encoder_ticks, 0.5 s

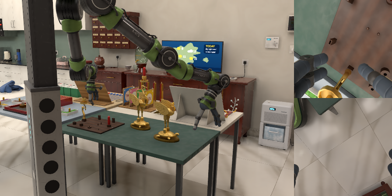R joints 4 46 29 -3 -115 -4, 629 -259 932, 0 0 -100, 100 0 0, 126, tips 0 -75 146, 12 74 147, -12 74 147. L joints 60 16 77 -3 -109 -12, 337 659 904, 26 30 -92, -60 -70 -40, 44, tips 0 31 146, 12 -30 146, -12 -30 146. Torso joints 768. Base. Camera -312 -1371 1377, 46 86 -21, 88 -47 1
2089,2575,2380,2019,735,2004,126,0,-75,146,12,74,147,-12,74,147,2735,2227,2925,2011,808,1915,44,0,31,146,12,-30,146,-12,-30,146,768,0,0,2048

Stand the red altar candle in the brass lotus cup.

2089,2575,2380,2019,735,2004,126,0,-75,146,12,74,147,-12,74,147,2659,2217,2888,2165,804,2273,44,0,30,146,12,-30,146,-12,-30,146,768,0,0,2048
